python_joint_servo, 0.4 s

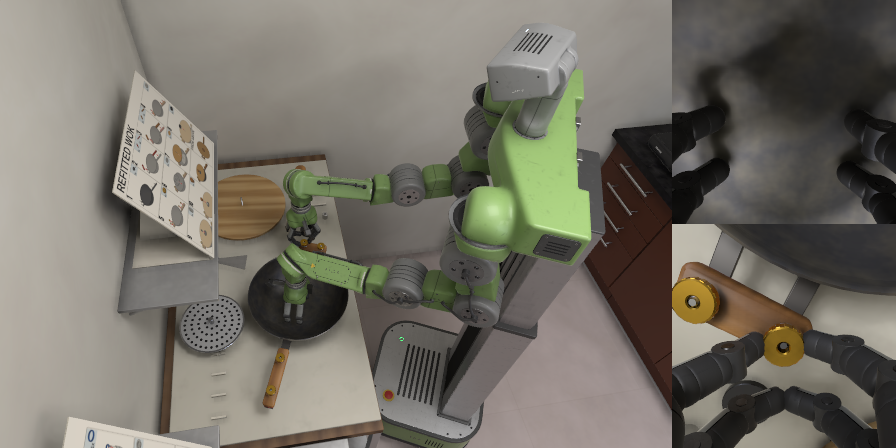R joints -19 5 61 31 42 -122 26, 545 -41 104, 0 0 -100, 82 57 0, 18, tips 18 -17 146, 18 17 147, -18 6 143, -18 -6 143. L joints -4 -19 84 20 31 -101 133, 490 166 31, 0 0 -100, 13 -99 0, 70, tips 18 43 147, 18 -43 147, -18 -43 147, -18 43 147. Torso joints 782. Base. Camera 200 825 1327, 16 -61 -78, -96 -29 2
right.servo_j([-0.325, 0.093, 1.072, 0.548, 0.730, -2.122, 0.449])
right.gripper.move(0.018)
right.move_thumb(0.018, -0.017, 0.146)
right.move_index(0.018, 0.017, 0.147)
right.move_middle(-0.018, 0.006, 0.143)
right.move_ring(-0.018, -0.006, 0.143)
left.servo_j([-0.076, -0.340, 1.463, 0.343, 0.543, -1.761, 2.318])
left.gripper.move(0.070)
left.move_thumb(0.018, 0.043, 0.147)
left.move_index(0.018, -0.043, 0.147)
left.move_middle(-0.018, -0.043, 0.147)
left.move_ring(-0.018, 0.043, 0.147)
torso.move(0.782)
base.move(0.000, 0.000, 0.000)

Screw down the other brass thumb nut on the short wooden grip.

right.servo_j([-0.330, 0.002, 1.206, 0.475, 0.700, -2.073, 1.263])
right.gripper.move(0.005)
right.move_thumb(0.018, -0.015, 0.146)
right.move_index(0.018, 0.015, 0.146)
right.move_middle(-0.018, 0.005, 0.142)
right.move_ring(-0.018, -0.005, 0.142)
left.servo_j([-0.075, -0.333, 1.425, 0.342, 0.525, -1.723, 2.303])
left.move_index(0.018, -0.043, 0.146)
left.move_middle(-0.018, -0.047, 0.147)
left.move_ring(-0.018, 0.045, 0.148)
torso.move(0.784)
